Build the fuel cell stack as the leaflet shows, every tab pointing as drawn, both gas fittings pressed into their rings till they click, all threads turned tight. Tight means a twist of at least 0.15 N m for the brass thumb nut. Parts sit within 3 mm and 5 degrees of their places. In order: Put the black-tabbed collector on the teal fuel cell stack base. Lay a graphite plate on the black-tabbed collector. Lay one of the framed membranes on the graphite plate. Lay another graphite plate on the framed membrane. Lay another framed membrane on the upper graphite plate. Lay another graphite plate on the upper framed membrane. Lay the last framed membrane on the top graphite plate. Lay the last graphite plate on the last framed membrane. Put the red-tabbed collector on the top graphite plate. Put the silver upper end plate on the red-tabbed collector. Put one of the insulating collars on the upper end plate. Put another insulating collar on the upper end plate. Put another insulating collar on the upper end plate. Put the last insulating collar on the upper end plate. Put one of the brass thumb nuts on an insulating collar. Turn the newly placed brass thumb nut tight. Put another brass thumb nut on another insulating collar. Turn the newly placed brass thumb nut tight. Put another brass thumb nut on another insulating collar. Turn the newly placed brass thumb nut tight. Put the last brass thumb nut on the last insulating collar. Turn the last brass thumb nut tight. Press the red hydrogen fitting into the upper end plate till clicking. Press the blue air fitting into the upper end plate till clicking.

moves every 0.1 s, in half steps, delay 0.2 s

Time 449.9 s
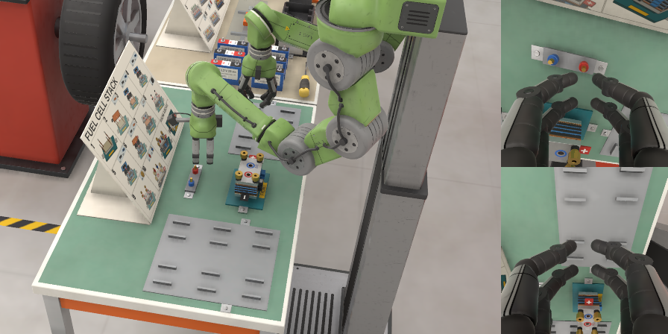C543 R519791636500600500599500490017t519483647i518516647m482517647r482483647e594746633 L483809591500600500496500600017t518517647i518484647m482484647r482516647e543759545

L502528498
L502516500
hold
hold
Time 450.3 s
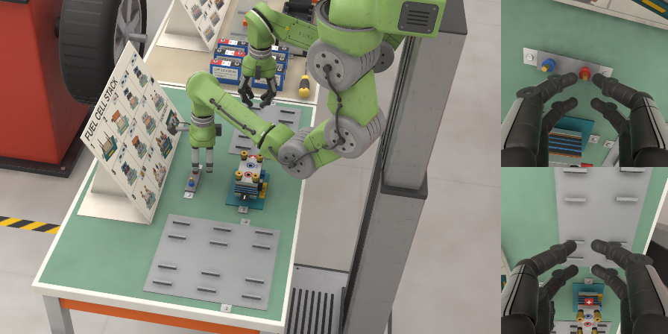C543 R519791636500600500599500490017t519483647i518516647m482517647r482483647e594746633 L483815591500600500496500600017t518517647i518484647m482484647r482516647e544761545

Lt500496500i500504500m500503500r500497500
Lt500494500i500506500m500506500r500495500
Lt500494500i500506500r500495500
Lt500494500i500507500m500506500r500495500
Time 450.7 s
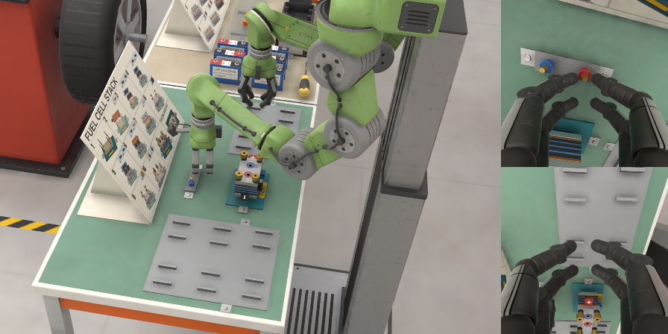C543 R519791636500600500599500490017t519483647i518516647m482517647r482483647e594746633 L483815591500600500496500600011t518513647i518486647m482486647r482514647e544761545

Lt500494500i500507500m500506500r500495500
Lt500499499i500507499m500506500r500495500
Li500502499r500495500
Lt500494498i500507497m500503498r500497499
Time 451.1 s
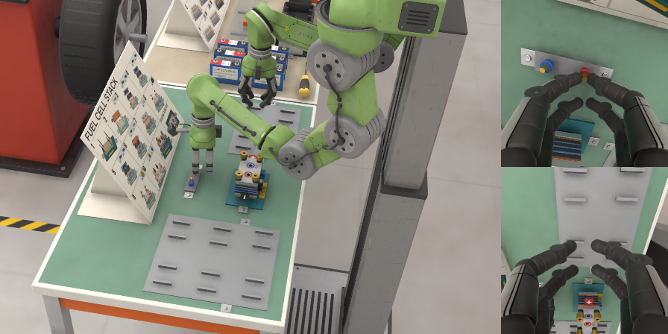C543 R519791636500600500599500490017t519483647i518516647m482517646r482483647e594746633 L483815591500600500496500600003t518509648i518490648m482493647r482509647e544761545

L500500500t500489497i500511495m500508496r500493496
Lt500487495i500516492m500512493r500488493
Li500518492m500513494r500488494
Lt500492496i500514494m500508496r500493496
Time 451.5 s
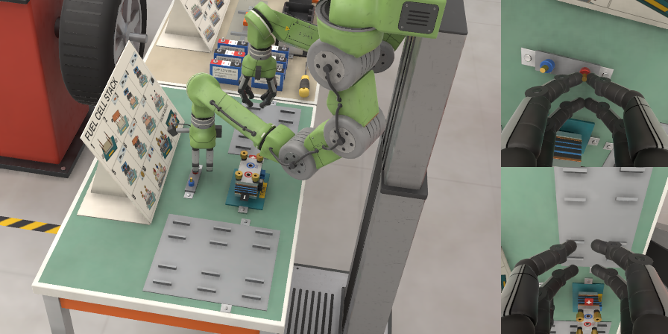C543 R519791636500600500599500490017t519483647i518516647m482517646r482483647e594746633 L483815591500600500496500600001t518508647i518491648m482495646r482506646e544761545

Lt500493497i500512495m500507497r500494497
Lt500495498i500510496m500505498r500496498
hold
L502498500i500511496
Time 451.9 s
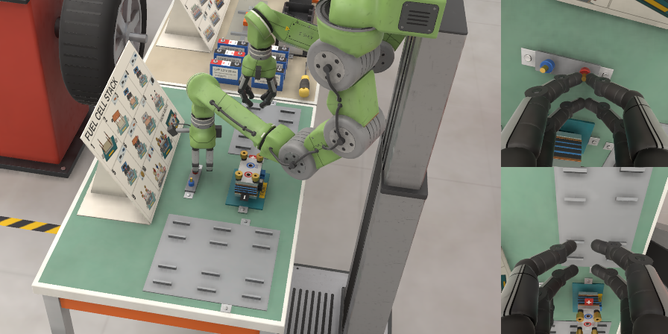C543 R519791636500600500599500490017t519483647i518516647m482517646r482483647e594746633 L483815591500600500496500600001t518508647i518491648m482495646r482507646e544761545

L502488500
L500472500
L500446500
Re494516499 L502424498
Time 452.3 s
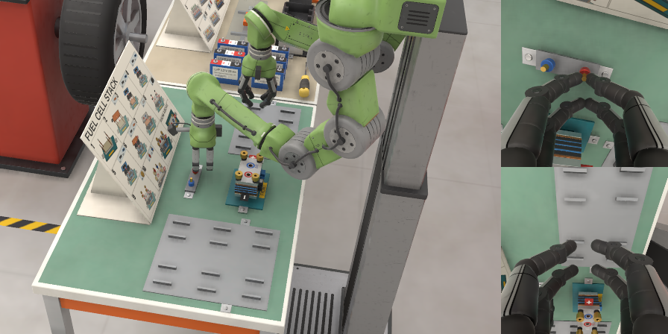C543 R519791636500600500599500490017t519483647i518516647m482517646r482483647e594746633 L483812591500600500496500600001t518508647i518491648m482495646r482507646e544761545

L502412498500500498500t500493497
L506412497500496498500t500492497i500512495m500507497r500493498
L525432492500472498500t500491496i500514494m500508496r500492497e509462495
L550456485500444498500t500490496i500515493m500509496r500490496
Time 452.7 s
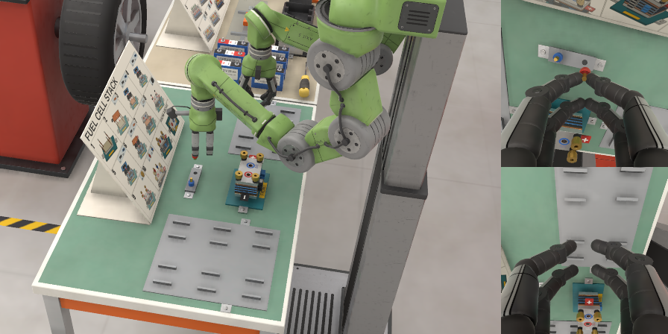C543 R519791636500600500599500490017t519483647i518516647m482517646r482483647e594748633 L483796591500600500495499600001t518508647i518491648m482495646r482507646e543754546

L571478476498420498500t500490495i500516492m500511495r500489495
L581492473498408498500t500489495i500518492r500488495
L585498472500402500500
L585502474500402500500m500512494
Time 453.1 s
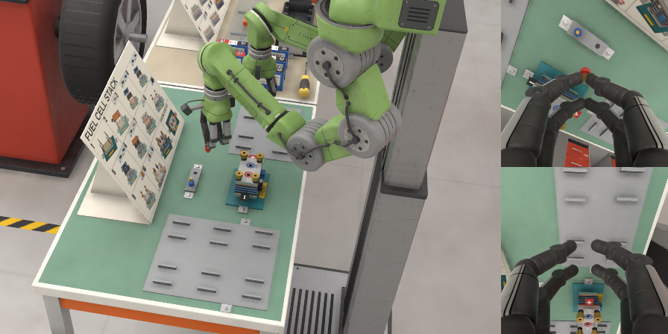C543 R519791636500600500599500490017t519483647i518516647m482517646r482483647e594747633 L495790587500600500448500585000t518507647i518491648m482495646r482507646e551753540

L577502475500410498500
L568502479499422496500
L550502485499442496500
L531502490500464498500
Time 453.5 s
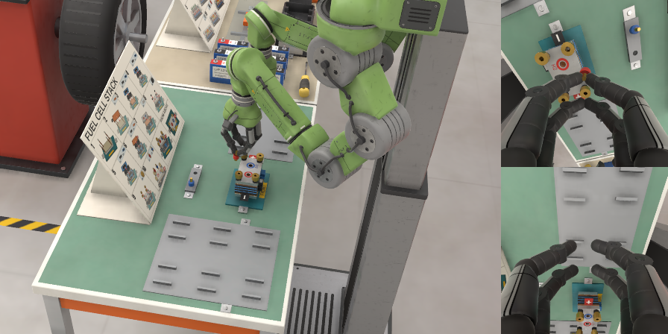C543 R519791636500600500599500490017t519483647i518516647m482517646r482483647e594747633 L511790582499600501408499538000t518507647i518491648m482495646r482506646e561756530

L515502494498482498500
Lt501491496i500516493m500510496r500491496e511470488
Lt501494498i500512495m500506498r500495498
Li500510496m500504498r500496498
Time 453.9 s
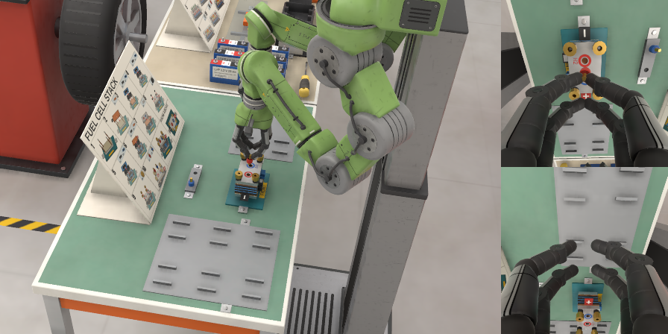C543 R519791636500600500599500490017t519483647i518516647m482517646r482483647e594747633 L515790580500600500402500522000t518507647i518491648m482495646r482506646e563755528

hold
L500506498
L499512496m500505498
L499522492e511510490
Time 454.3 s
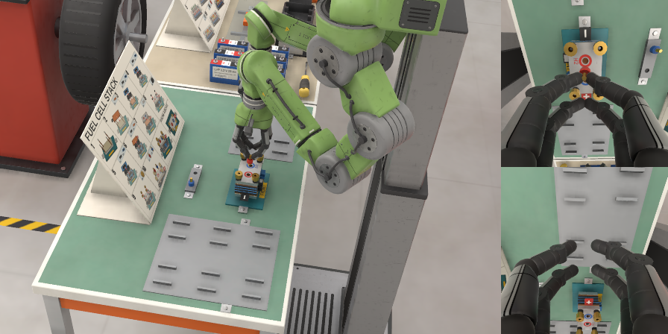C543 R519791636500600500599500490017t519483647i518516647m482517646r482483647e594747633 L515791580500600500402500522001t519508648i518491648m482494646r482507646e563756528

L501526490e512508488
L501524492e511506490
L499518496e507506493
Le505500495
